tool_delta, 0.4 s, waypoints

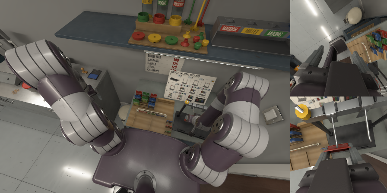R 340 750 277, 14 88 45, 95 1 -32, 62. L -336 593 334, -1 100 1, 81 0 59, 94. Base. Camera 984, 0 85 53, 100 0 0

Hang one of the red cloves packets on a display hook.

R530498521500500499495 L500500500 B500501500
